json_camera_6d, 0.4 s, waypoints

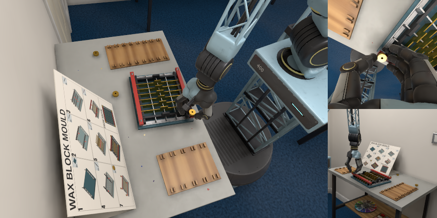R 115 7 874, -11 50 86, -72 -64 28, 28, tips 0 -26 176, 30 26 178, 0 25 178, -30 24 178. Camera 1610, 11 -50 -86
{"arm": {"position": [0.115, 0.007, 0.874], "rotation": [-0.685, 0.586, -0.432, -0.720, -0.636, 0.279], "gripper": 0.028, "thumb": [0.000, -0.026, 0.176], "index": [0.030, 0.026, 0.178], "middle": [0.000, 0.025, 0.178], "ring": [-0.030, 0.024, 0.178]}}

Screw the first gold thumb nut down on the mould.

{"arm": {"position": [0.116, 0.006, 0.876], "rotation": [-0.686, 0.585, -0.433, -0.719, -0.636, 0.281], "gripper": 0.030, "thumb": [0.000, -0.027, 0.176], "index": [0.030, 0.021, 0.179], "middle": [0.000, 0.026, 0.178], "ring": [-0.030, 0.019, 0.178]}}
